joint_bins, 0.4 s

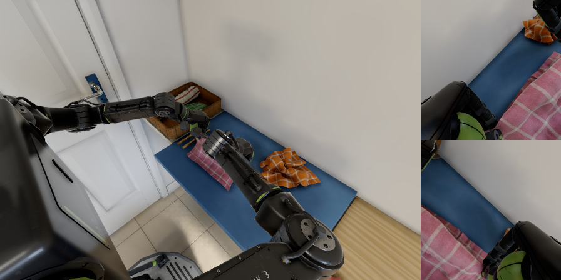R joints 65 14 -89 91 27 -74 77, 516 37 83, 5 0 -100, 99 14 5, 0, tips 12 38 125, 17 52 126, 3 51 126, -13 47 122, -27 49 109. L joints 31 46 -42 107 33 -63 33, 513 221 80, 5 -1 -100, -98 21 -5, 0, tips 15 -33 123, 17 -47 124, 3 -46 125, -12 -47 122, -28 -49 109. Torso joints 475. Base. Camera 162 -265 669, 44 54 -72, 75 -66 -4

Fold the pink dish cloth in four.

134 134 132 142 106 125 135 0 128 128 128 128 128 128 128 128 128 128 128 128 128 128 128 129 129 138 138 117 135 136 0 128 128 128 128 128 128 128 128 128 128 128 128 128 128 128 128 128 128 128
